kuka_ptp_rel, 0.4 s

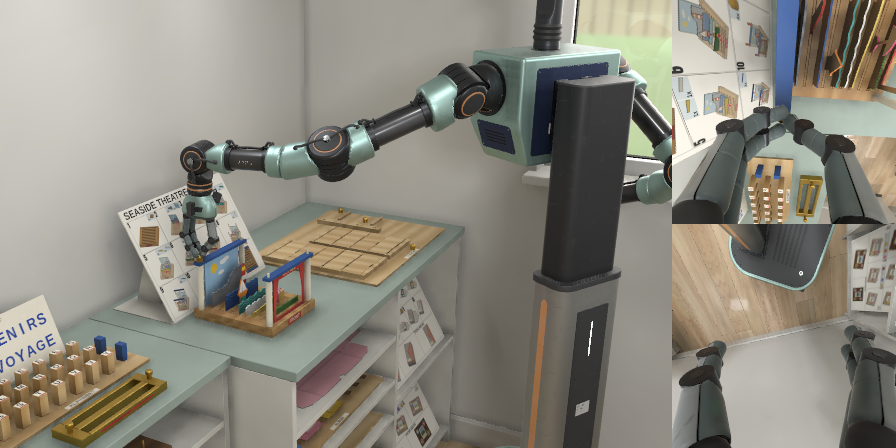R joints -58 6 126 4 -67 -16, 94 -256 -8, 0 0 -100, 94 34 0, 126, tips 0 -75 146, 12 74 147, -12 74 147. L joints 25 61 43 53 -85 -10, 404 740 179, 5 3 -100, -87 -49 -6, 0, tips 0 8 145, 12 -4 144, -12 -5 145. Torso joints 840. Base. Camera -1349 1454 882, 80 -50 -32, -53 -85 0

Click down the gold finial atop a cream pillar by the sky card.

R: PTP_REL {A1 0.02, A2 0.04, A3 -0.08, A4 0.04, A5 0.07, A6 0.02}
L: PTP_REL {A1 -0.42, A2 0.55, A3 1.04, A4 0.58, A5 -0.63, A6 0.56}
